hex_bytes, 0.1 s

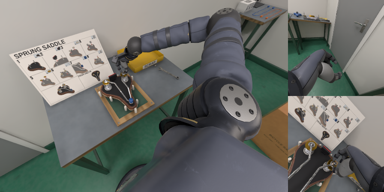R -119 484 536, 0 100 0, -71 0 71, 9, tips 9 30 124, 22 63 126, 6 45 75, -10 40 67, -21 39 59. L -566 482 6, -32 67 67, 90 0 43, 19, tips 15 -23 125, 15 -70 125, 7 -44 74, -10 -41 66, -21 -39 60. Base. Head -50 53. Camera 1412, 0 80 59, 100 0 0

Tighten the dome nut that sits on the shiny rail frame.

800800800800800800FFF80F81D7FA7F27E87FA800800800800800800800800800800800800800800800CC1800800800800800800800800800800800800800800800800800800800800
